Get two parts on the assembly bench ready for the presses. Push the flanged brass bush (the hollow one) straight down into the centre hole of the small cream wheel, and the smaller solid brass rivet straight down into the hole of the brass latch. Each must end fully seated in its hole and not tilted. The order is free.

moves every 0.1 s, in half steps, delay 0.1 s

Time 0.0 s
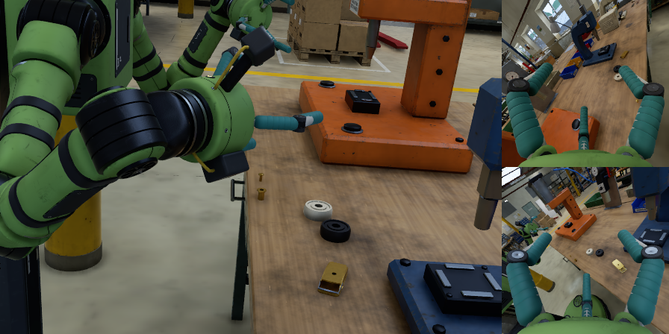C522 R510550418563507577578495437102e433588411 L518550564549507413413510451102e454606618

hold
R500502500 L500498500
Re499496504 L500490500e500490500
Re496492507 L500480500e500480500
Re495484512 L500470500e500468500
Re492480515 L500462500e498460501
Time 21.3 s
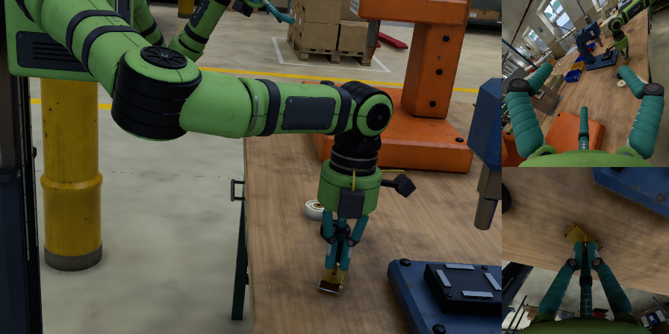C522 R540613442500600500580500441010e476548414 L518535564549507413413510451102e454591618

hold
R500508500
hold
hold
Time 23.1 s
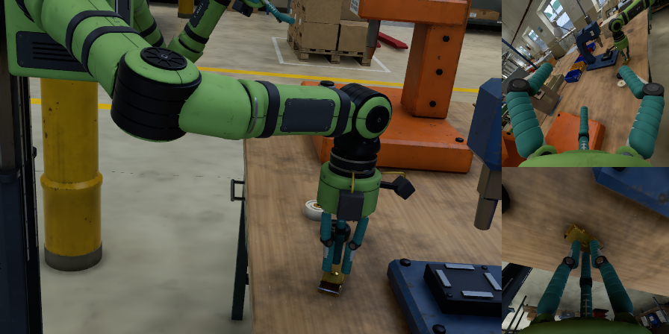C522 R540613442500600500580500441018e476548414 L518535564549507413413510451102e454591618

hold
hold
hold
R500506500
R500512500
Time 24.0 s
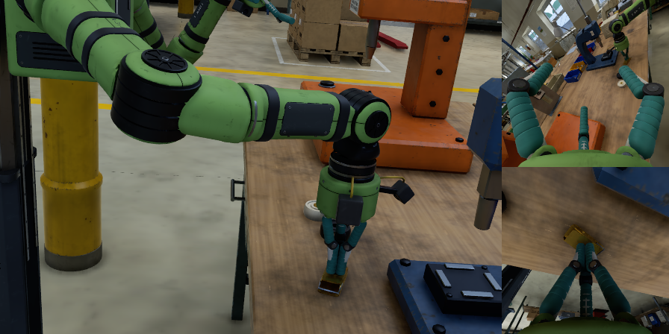C522 R540615442500600500580500441002e476549415 L518535564549507413413510451102e454591618

hold
hold
R496482501499498498511
R492456502498498492532
R483424505495500481500
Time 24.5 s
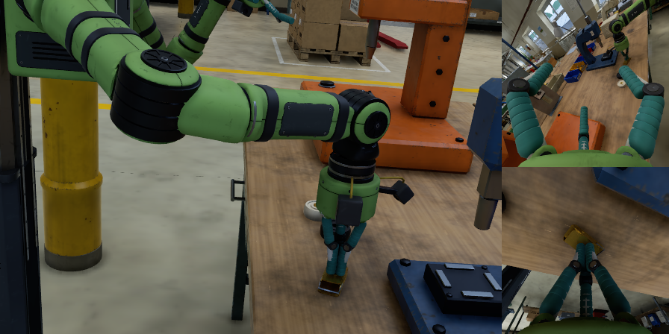C522 R539614442501600500581499441013e475548414 L518535564549507413413510451102e454591618

R473406508492500471528
R463408510490500463500
R460418511489500460514
R460430511488500456500
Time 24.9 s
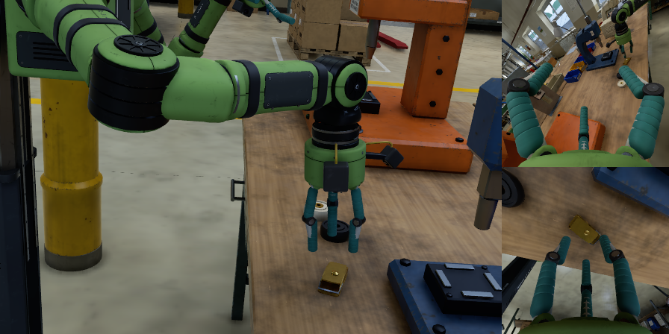C522 R535601443516599495579484441055e466542407 L518535564549507413413510452102e454591618

R460440511488500456509
R462446513489500460500
R466454512490500465500
R477468508493500475500
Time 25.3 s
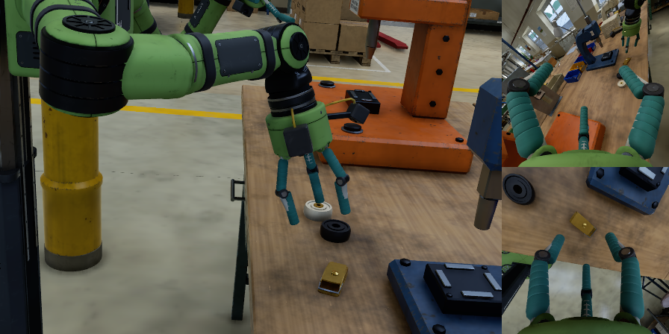C522 R529591445539591489573462443070e456538402 L518535564549507413413510452102e454591618

hold
R496494501
hold
hold
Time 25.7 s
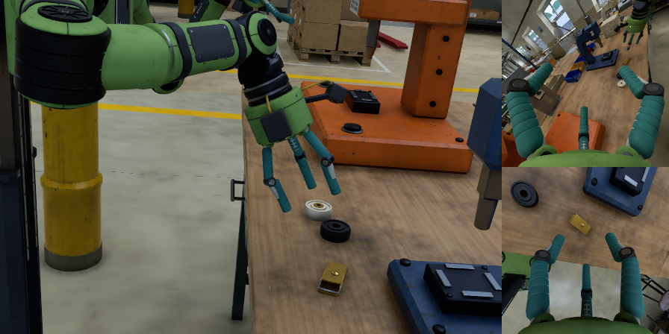C522 R527588446547587486569454444070e454537401 L518535564549507413413510451102e454591618

hold
hold
hold
hold
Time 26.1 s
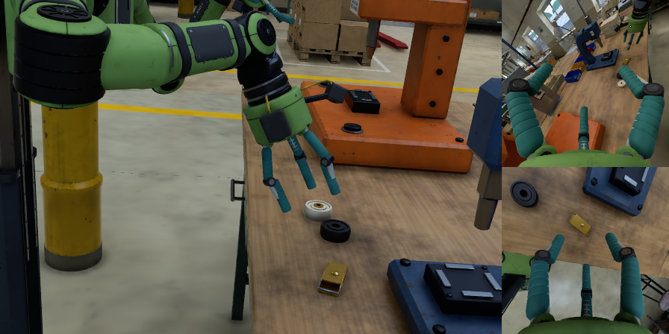C522 R527588446547587486569454444070e454537401 L518535564549507413413510451102e454591618

hold
hold
hold
hold
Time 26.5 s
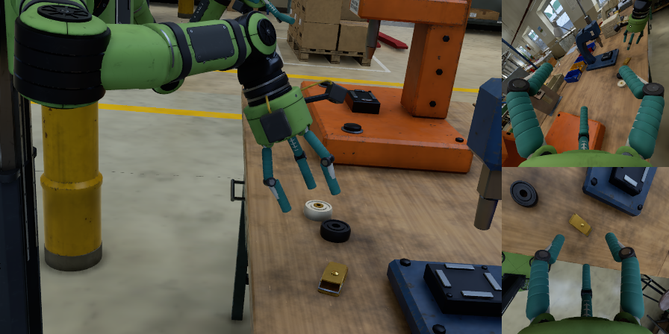C522 R527588446546588486569455444070e454537401 L518535564549507413413510451102e454591618

done
